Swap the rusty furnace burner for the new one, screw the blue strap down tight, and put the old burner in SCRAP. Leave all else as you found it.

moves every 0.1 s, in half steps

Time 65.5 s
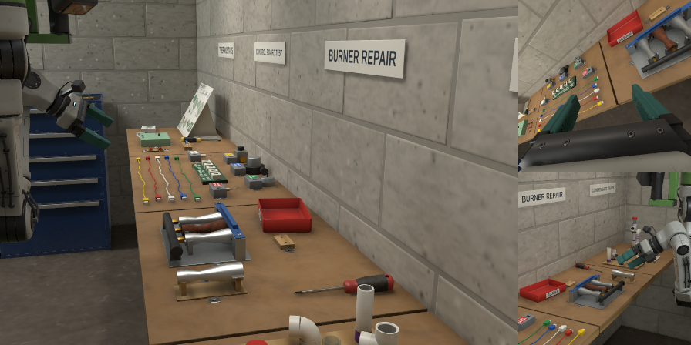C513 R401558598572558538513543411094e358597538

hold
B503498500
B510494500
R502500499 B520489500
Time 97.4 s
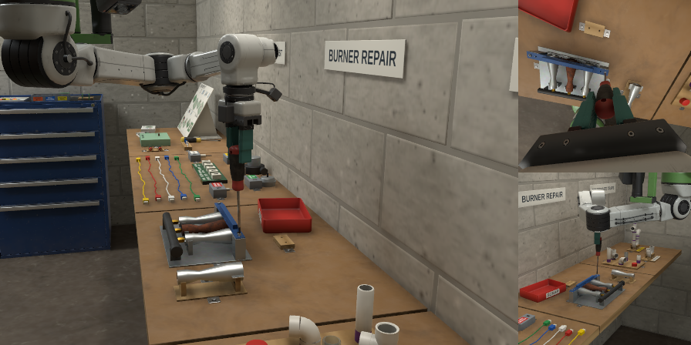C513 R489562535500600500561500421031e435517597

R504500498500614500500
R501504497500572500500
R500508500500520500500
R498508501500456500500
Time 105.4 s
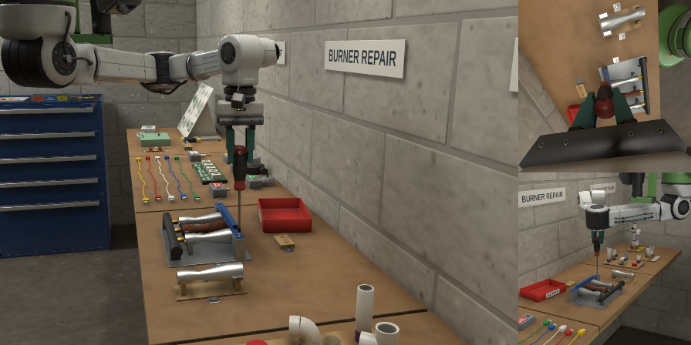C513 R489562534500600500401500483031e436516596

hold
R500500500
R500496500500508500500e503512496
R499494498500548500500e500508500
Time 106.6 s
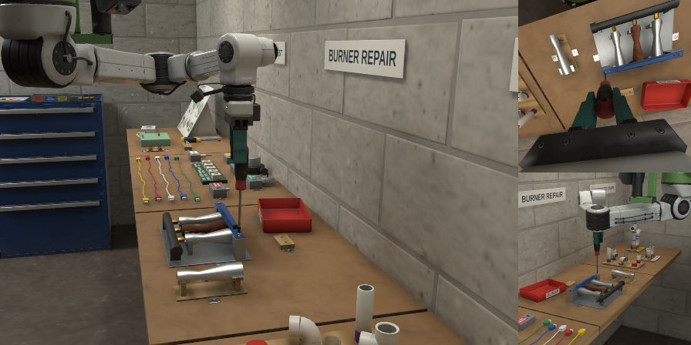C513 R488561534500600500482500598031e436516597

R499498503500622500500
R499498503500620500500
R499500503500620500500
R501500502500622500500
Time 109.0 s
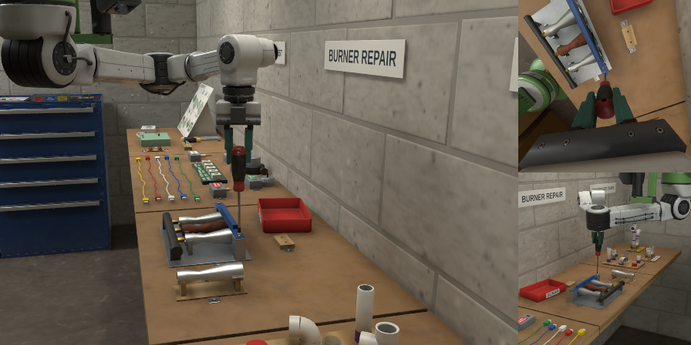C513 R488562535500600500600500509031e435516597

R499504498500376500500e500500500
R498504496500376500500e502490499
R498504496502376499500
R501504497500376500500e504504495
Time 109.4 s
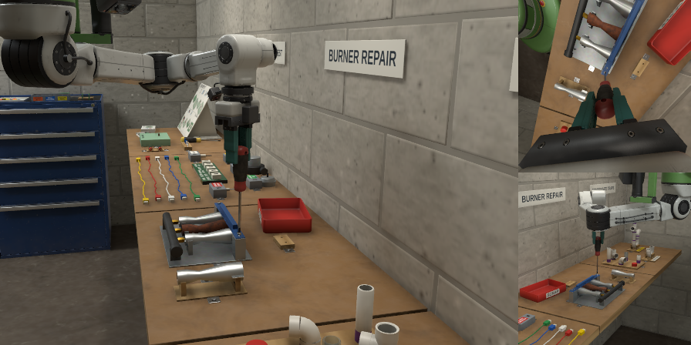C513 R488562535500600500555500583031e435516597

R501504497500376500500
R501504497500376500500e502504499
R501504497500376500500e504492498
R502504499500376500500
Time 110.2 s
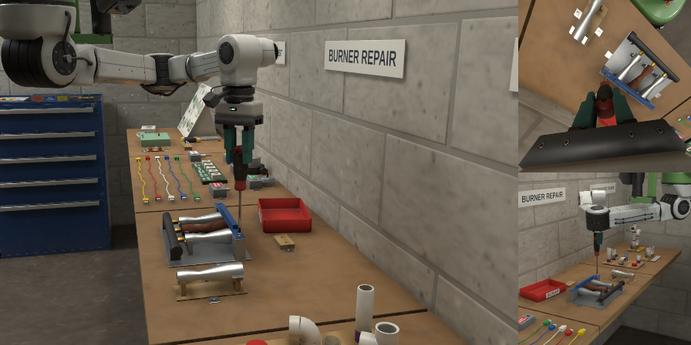C513 R489562534500600500407500537031e436517596

R503504501500384500500e499490503
R500504500500424500500
R500504500
R500504500500494500500
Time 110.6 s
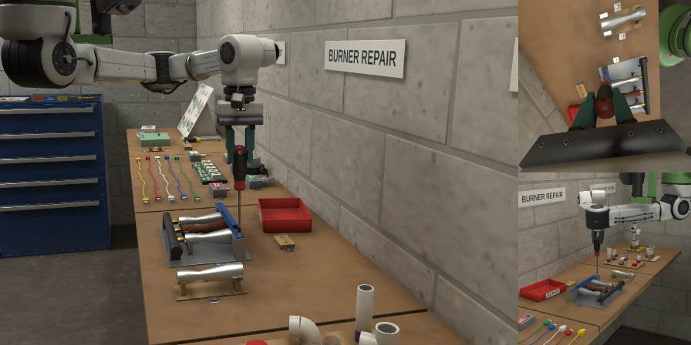C513 R489562534500600500401500483031e436515596

hold
R500502500
R500488500e504508495
R498474501500502500500e502504499
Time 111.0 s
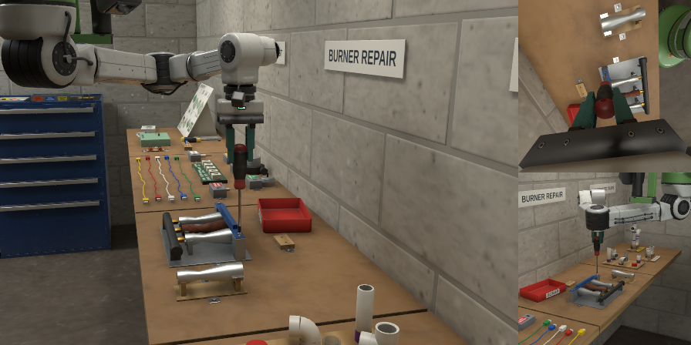C513 R489560534500600500401500483031e437516596

R497468506500512500500e498504501
R496472514500526500500e493502504
R493482524500548500500e481498511
R490488535500570500500e468496517
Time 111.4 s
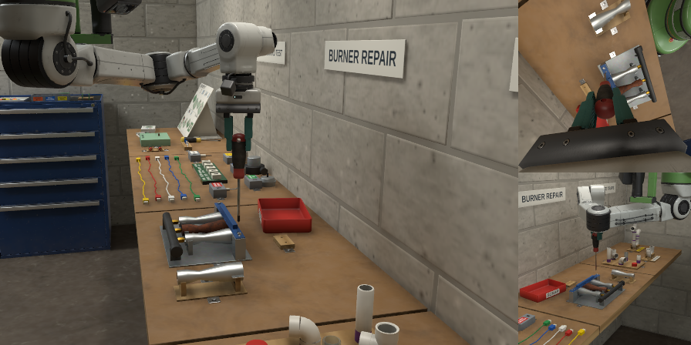C513 R488556537500600500400500503031e435516597

R486490544500588500500e465506515
R485490552501598502500
R484490554500604500500
R484490554500606500500
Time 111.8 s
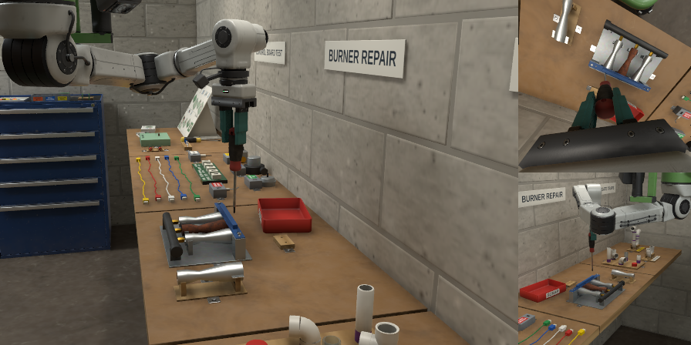C513 R485554548500600500425500566031e426517601

R484490554502606499500
R484490554502606499500
R484490554500606500500
R484494554500606500500
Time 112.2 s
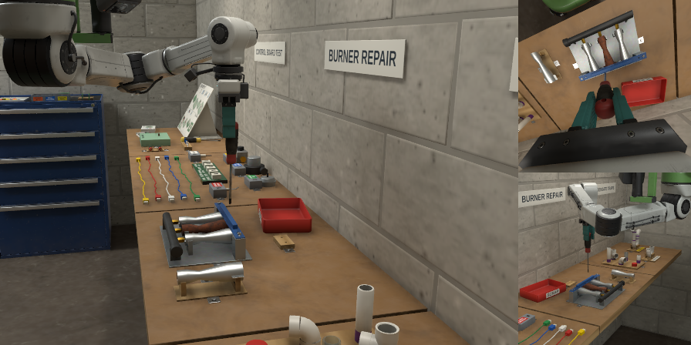C513 R481552561500600499502501600031e417517604

R482498555500606500500
R482502555502606499500
R482504555502606499500
R481508554500604500500e456496508
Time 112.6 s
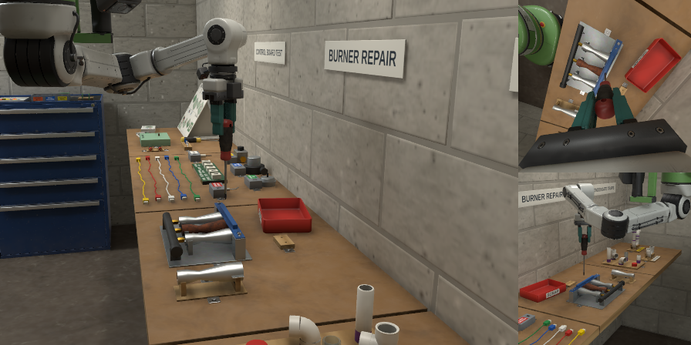C513 R478552571500600500564500577031e407518606

R480510554501604502500
R481512554502604499500
R481512554502606499500
R482512555500606500500
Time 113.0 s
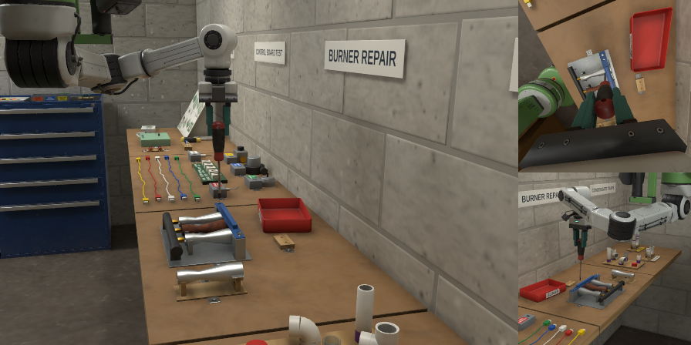C513 R473555584500600500600500501031e398518607

R482512555500608500500
R482512551500602500500
R485510543500586500500
R488506532500566500500
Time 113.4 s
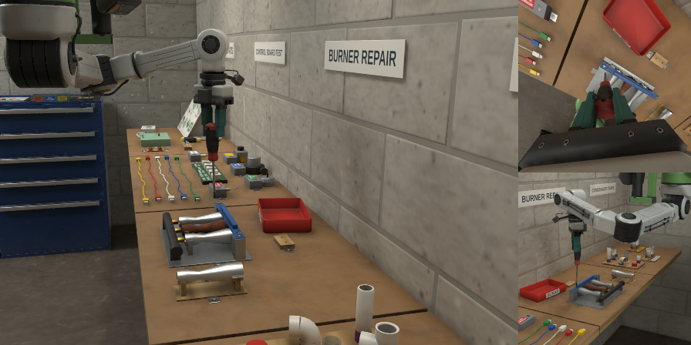C513 R470558594500600500579500438031e392519607

R493504520500546500500
R495502512500528500500
R498500505
hold
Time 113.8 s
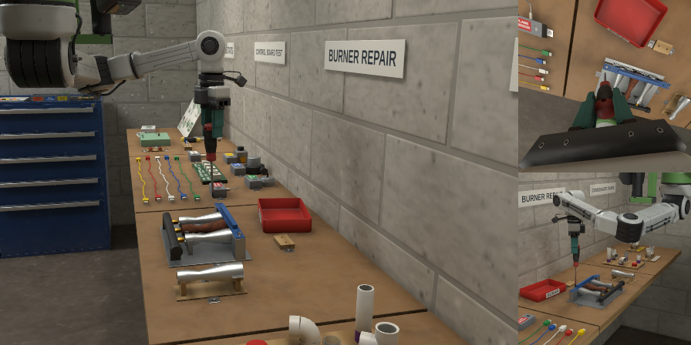C513 R469558597500600500567500426031e390519607

hold
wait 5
R513508502500502500500e507498501
R525516504e521500500
R523522504e516500500
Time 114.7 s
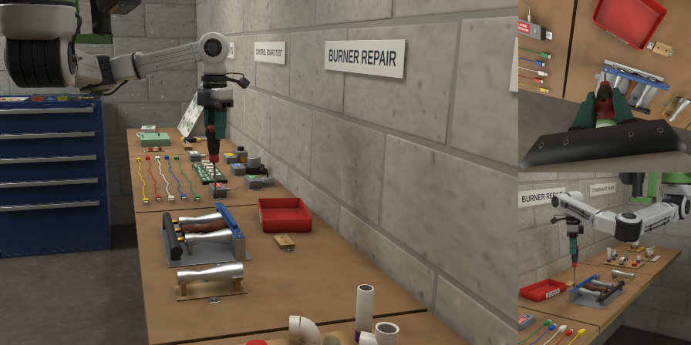C513 R471559597500600500566500425031e392518607

R510522501e503498501
R503514501501500497500e496498500
Re496498500
hold
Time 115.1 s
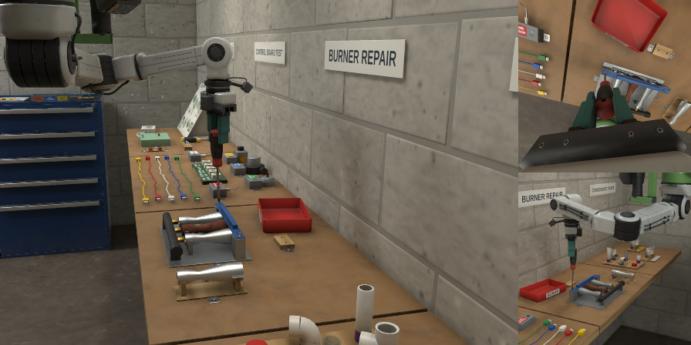C513 R473562597500600500566500425031e393518607

hold
R500506500500452500500
R497506499500402500500
R497506499500380500500e496518497
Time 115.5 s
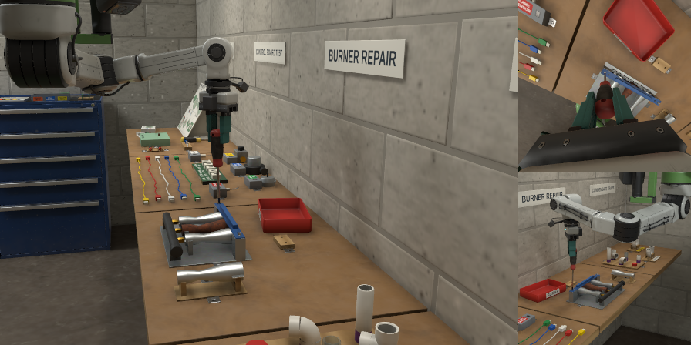C513 R473562597500600500587500451031e393519607

R497506499500378500500
R497506499500376500500
R496506497502376499500e498520496
R496504497500378500500
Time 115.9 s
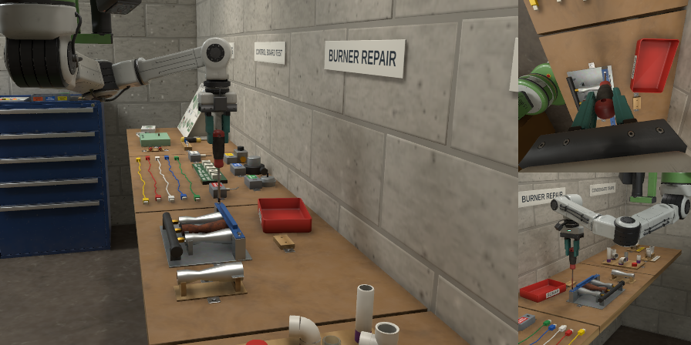C513 R473563597500600500593500537031e393522607

R499504498500378500500e499510498
R499504498500380500500e495486503
R500504496500382500500
R501504497500380500500e502504499
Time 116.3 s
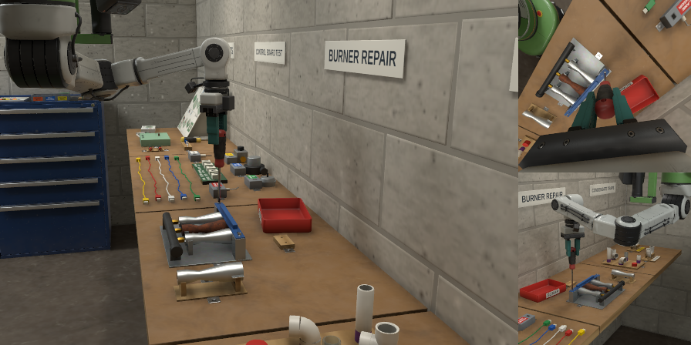C513 R472563597501600500531500595031e392522607

R501502497500378500500e502504499
R501504497500380500500e501488502
R501504497500382500500e501490502
R502504499498382501500e501488502
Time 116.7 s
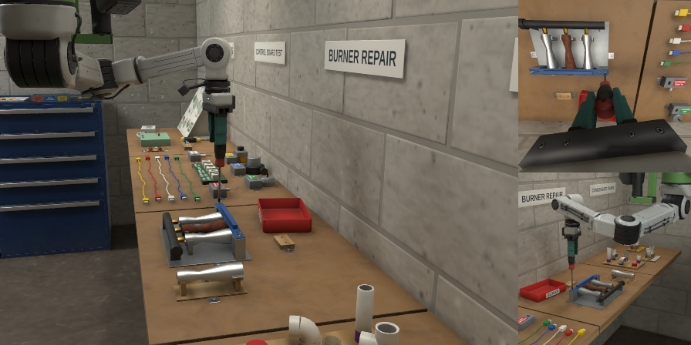C513 R473563596500600500448500585031e393521607

R502504499498380501500e499484503
R502504499498378501500
R502504499500376500500e502506499
R502504499500376500500e498494501
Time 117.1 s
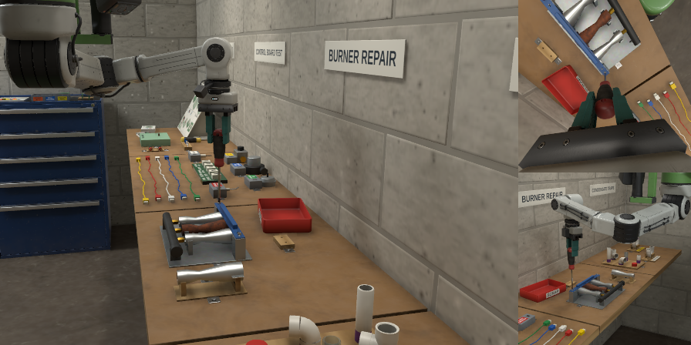C513 R473563596500600501401500514031e393519607

R503504501499378498500
R501504502497378499500e500500500
R501504502497380499500e500498500
R500504500500418500500
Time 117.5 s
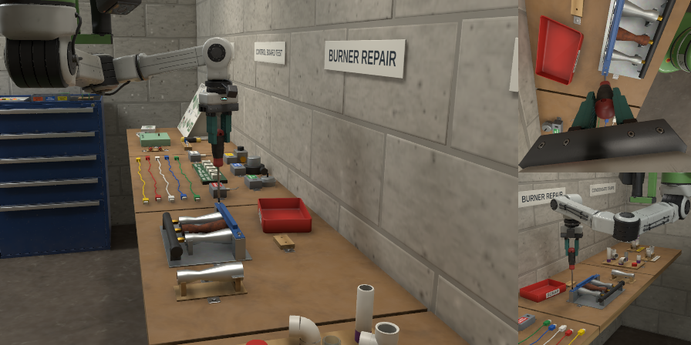C513 R474563597500600500426500432031e393518607

R502504499500464500500
hold
hold
R500500500
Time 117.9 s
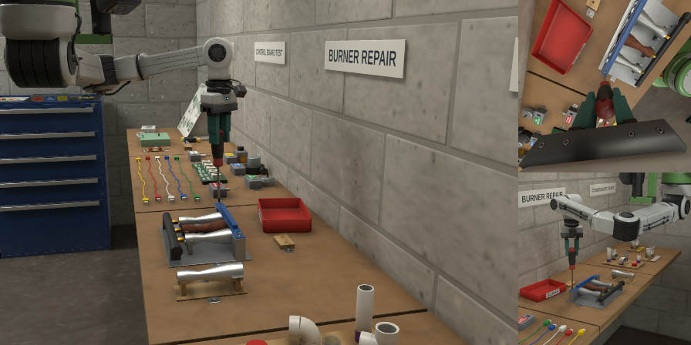C513 R474563597500600500438500422031e393518607

R500496500499508498500
R499496498499550498500
R499496498499594498500
R498498496500616500500
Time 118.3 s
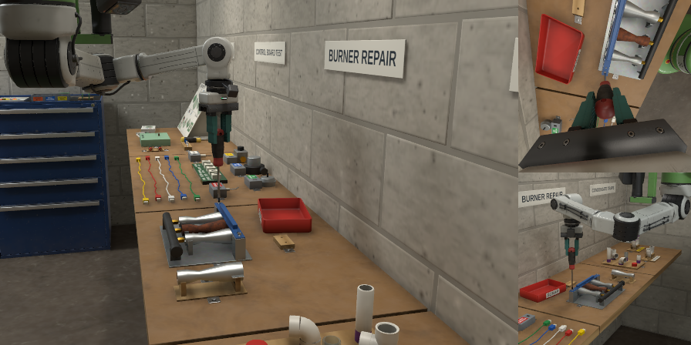C513 R474562597500600500421500439031e393518607

R498498496500620500500
R498498496500622500500
R497498499500622500500
R497500499500620500500
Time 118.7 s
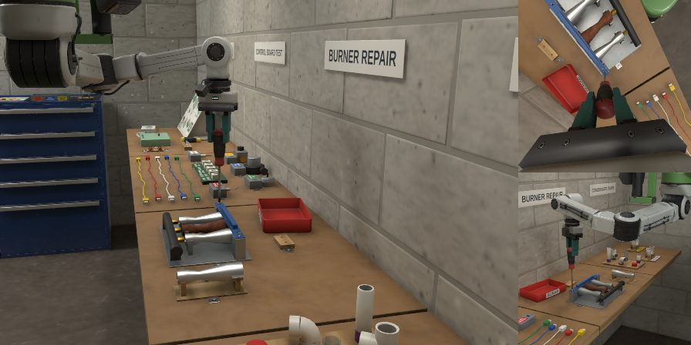C513 R473562596500600500406500533031e393518607

R496500500500620500500e499510498
R496498500500622500500
R498498501500622500500
R498500501500622500500
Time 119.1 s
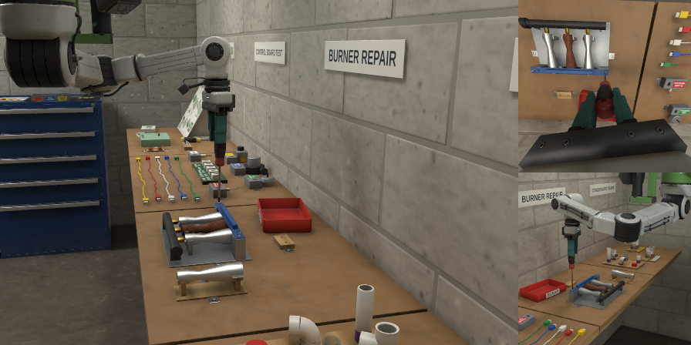C513 R473562596500600500466500594031e392519607

R498500501500620500500
R496500502502620499500
R499500503502622499500
R499498503500622500500
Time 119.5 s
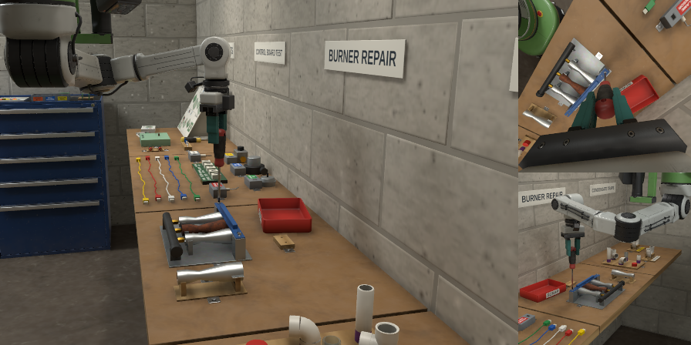C513 R472562597500600500551500586031e392518607

R501498502500622500500
R501498502502622499500e502506499
R501498502502620499500
R501500502500620500500
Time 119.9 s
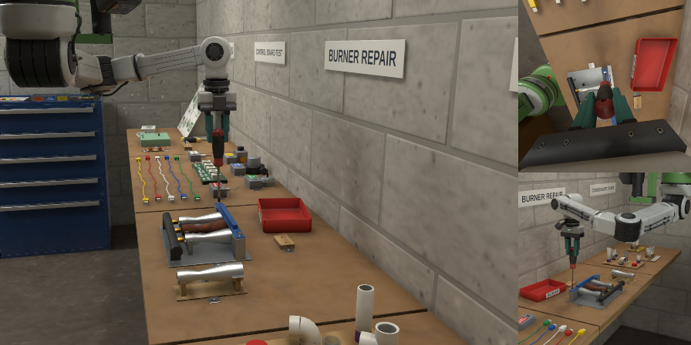C513 R473562597500600500599500515031e392519607

R503500501500622500500
R503500501500622500500
R503500501502614499500
R502502499500572500500
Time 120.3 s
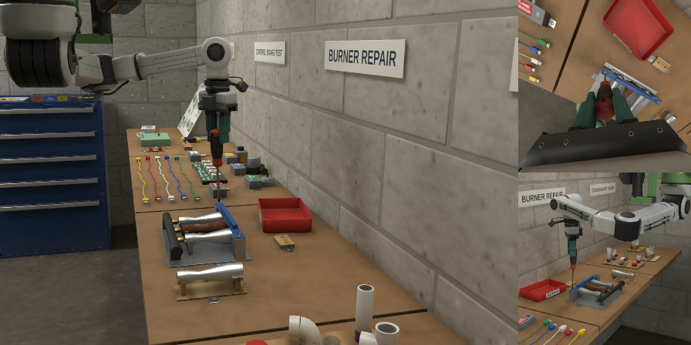C513 R473562597500600500575500434031e392518607

R500506500500520500500
R500506500500456500500
R497506499500406500500
R497506499500382500500e501518497
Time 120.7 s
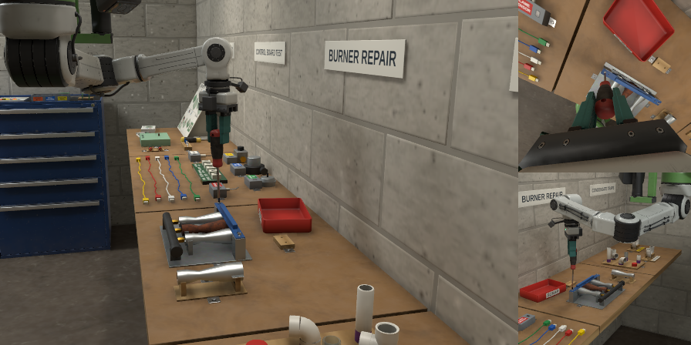C513 R473563597500600500582500442031e393519607

R497506499500376500500
R497506499500376500500e496518497
R498506496500376500500
R498506496500378500500
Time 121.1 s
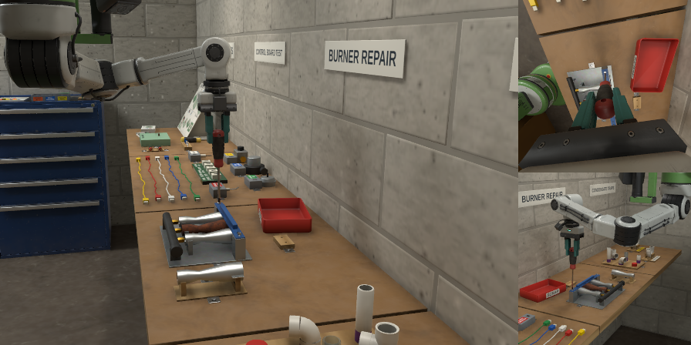C513 R472563597500600500593500537031e393523607

R499506498500380500500e498494501
R499506498500380500500e493480504
R499506498500378500500
R501506497500378500500
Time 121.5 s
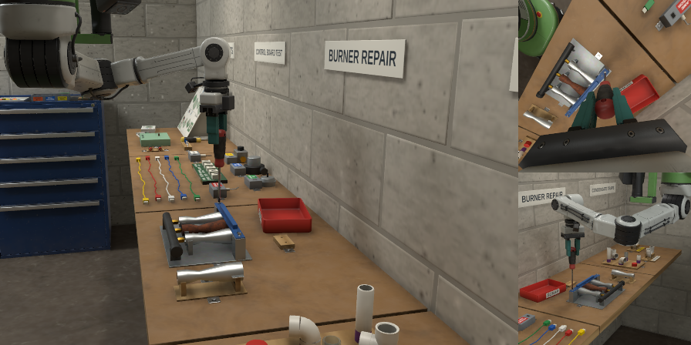C513 R472562597501600500532500595031e392522607

R501506497500380500500e502504499
R501506497500382500500e499484503
R502506499500382500500e501490502
R504506498498380501500e499482503
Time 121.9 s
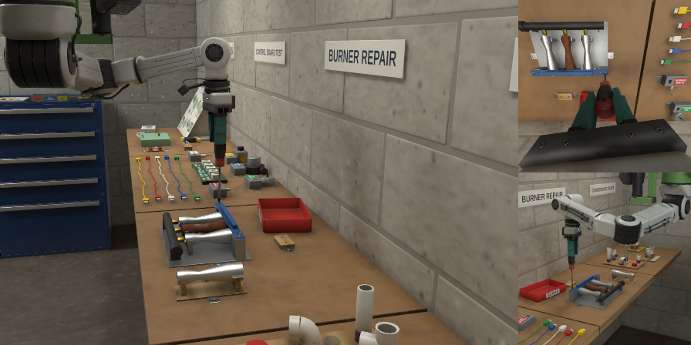C513 R473562596501600500450500586031e392521607

R504506498498378501500e499482503
R502506499500376500500
R503506501500376500500e502510499
R503506501499376498500e502504499
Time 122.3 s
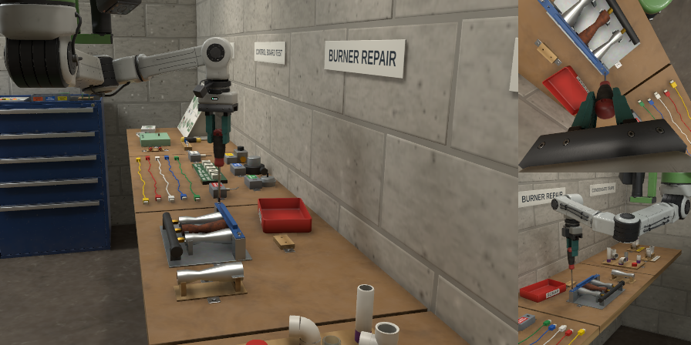C513 R473562596500600501404500527031e393519607

R503506501499376498500e502504499
R501506502499376498500e500496500
R501506502499378498500
R501506502499412498500e497504499
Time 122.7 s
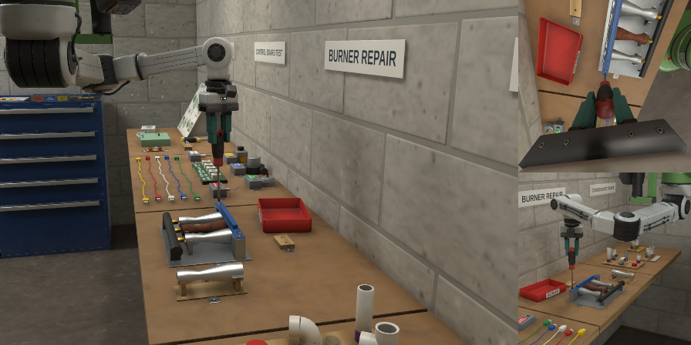C513 R473562597500600500425500434031e393518607

R500506500500460500500
R500506500
hold
hold
R500502500
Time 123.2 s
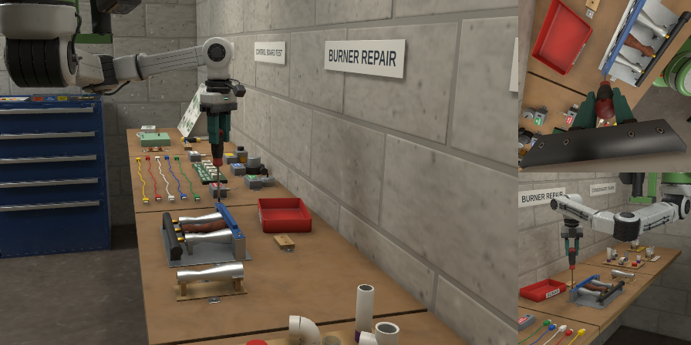C513 R474562597500600500437500422031e393518607

R500498500
R500496500500532500500
R499496498500582500500
R499496498500612500500
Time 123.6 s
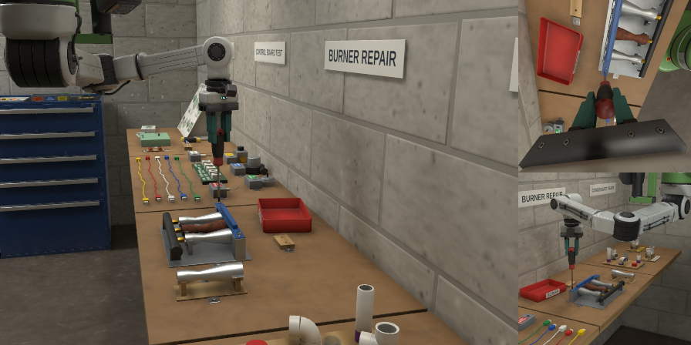C513 R474562597500600500418500442031e393518607

R498498496500620500500
R498498496500620500500e497510499
R499500498500622500500
R497500499500622500500
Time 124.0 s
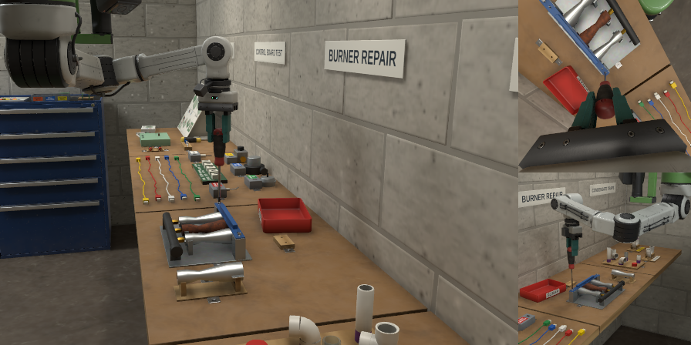C513 R473562596500600500407500537031e393519607

R497500499500622500500
R497498499500620500500
R497498499500620500500
R496500502500622500500
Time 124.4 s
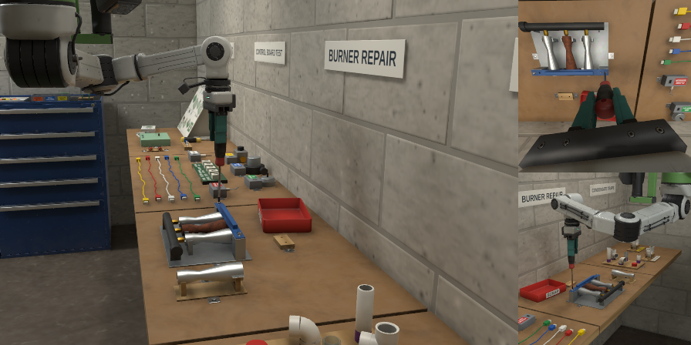C513 R473562596500600500470500595031e392518607

R496500502502622499500
R498500501502622499500
R498498501500622500500e502506499
R499498503500620500500
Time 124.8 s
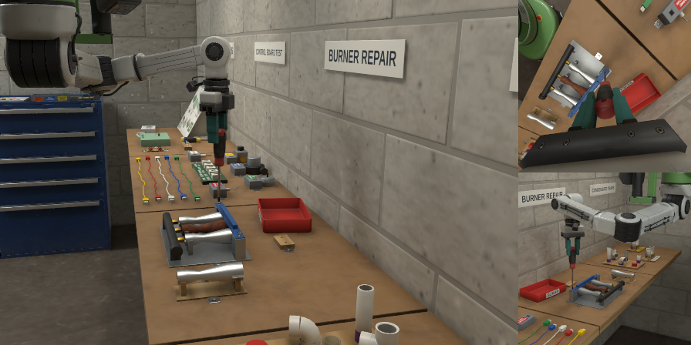C513 R472562597500600500555500583031e392519607

R499500503500620500500
R501500502502622499500
R501498502502622499500
R501498502500622500500
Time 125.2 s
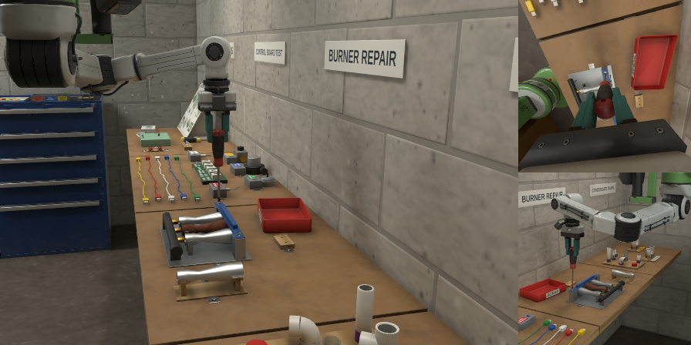C513 R472562597500600500600500510031e392518607

R501498502500622500500
R503500501500620500500
R503500501500620500500
R503502501500586500500
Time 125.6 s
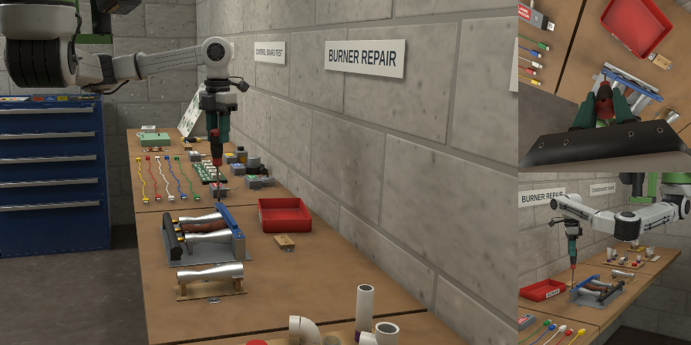C513 R473562597500600500573500431031e392517607

R500506500
R499508498502474499500
R497506499500418500500
R497506499500388500500
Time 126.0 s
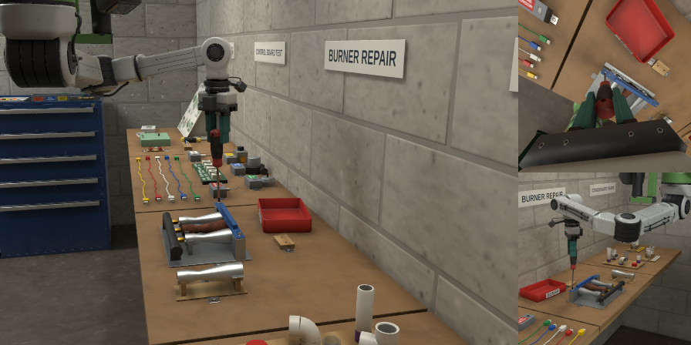C513 R473562597500600500590500455031e392519607

R497506499500378500500e501518497
R499506498500376500500
R499506498500376500500
R499506498500378500500e501514497
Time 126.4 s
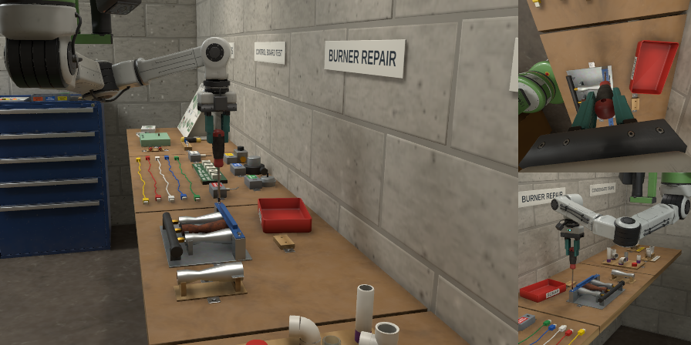C513 R472562597500600500591500541031e393523607

R499506498500380500500e496488502
R499506498500380500500e496488502
R501506497500378500500
R501506497500378500500e505514497
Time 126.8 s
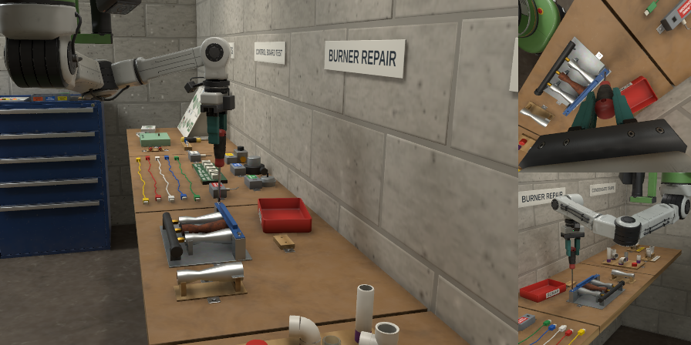C513 R472562596500600500528500596031e392522607

R501506497500380500500e503492501
R501506497500380500500e499482503
R502506499500378500500
R502506499500378500500e503492501
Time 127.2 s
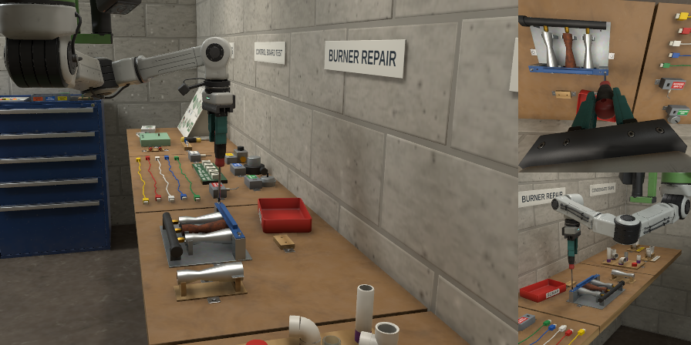C513 R473562596500600500445500583031e393520607

R502506499500376500500e499482503
R503506501500376500500
R503506501500376500500e502508499
R503506501500376500500e500500500
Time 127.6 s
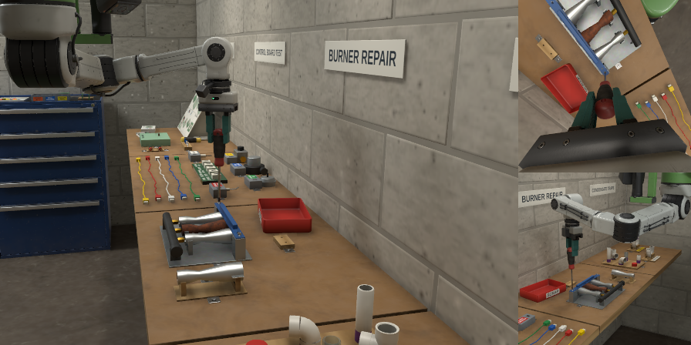C513 R473562596500600500400500510031e393519607

R501506502499376498500
R501506502499376498500e502502499
R502506504500376500500e498494501
R501506502500402500500
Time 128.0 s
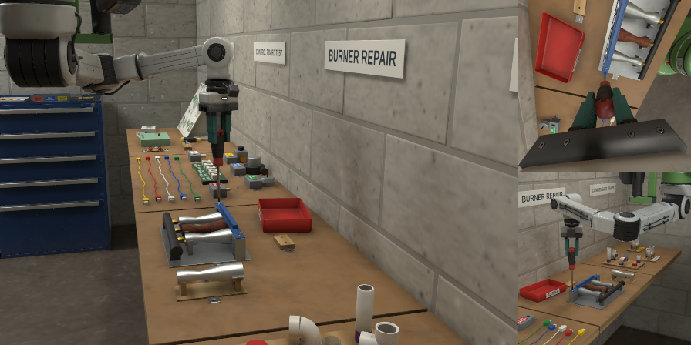C513 R474562597500600500428500430031e393518607

R500506500500450500500
hold
hold
R500500500
